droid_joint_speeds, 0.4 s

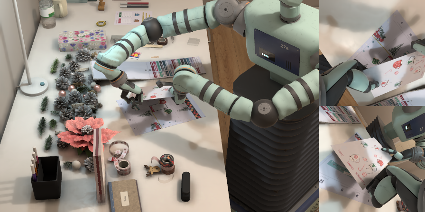R joints 55 62 -31 77 149 -128 -71, 514 -330 54, 15 8 -99, -72 69 -6, 0, tips 18 37 68, 15 40 105, 5 37 63. L joints 84 0 -60 71 -122 89 -53, 380 -265 84, -37 -85 -36, 5 -41 91, 0, tips 13 -33 104, 18 -40 105, 4 -42 104. Torso joints 153. Camera 1504 784 1300, -55 -54 -64, -70 71 0

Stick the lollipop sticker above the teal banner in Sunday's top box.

[-0.03, 0.02, 0.01, 0.00, 0.00, 0.00, -0.02, 1.00, 0.000, 0.000, 0.000, 0.000, 0.000, 0.000, 0.000, 0.000, 0.000, 0.00, 0.00, 0.00, 0.00, 0.00, 0.00, 0.00, 1.00, 0.001, 0.000, 0.002, 0.000, 0.000, 0.002, 0.000, 0.000, 0.000, 0.000]
